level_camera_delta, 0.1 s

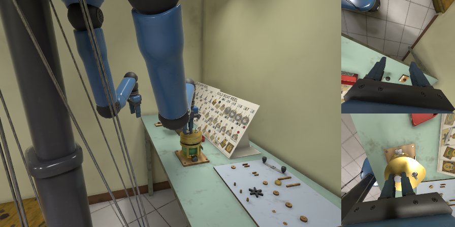R 73 379 925, 1 100 0, 96 -1 27, 20. L -227 364 1198, 2 99 14, -59 -10 80, 64. Base. Camera 527, -1 30 96, 100 3 0

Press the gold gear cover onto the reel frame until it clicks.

R500501500499500501480 L500500500 B500500500
